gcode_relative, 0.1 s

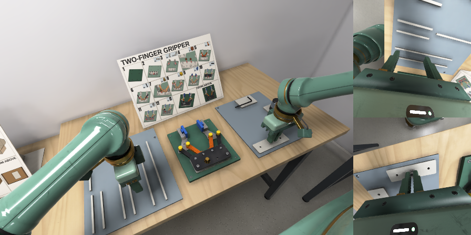R 384 -236 32, 0 0 -100, 1 100 0, 8. L 421 247 100, 0 1 -100, 100 -1 0, 64. Base. Camera 161 178 556, 67 -20 -72, -39 -92 -10

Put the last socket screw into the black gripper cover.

T1 G91 G1 X0.0 Y-0.3 Z4.1 A0.0 B0.0 C0.0 S0.0
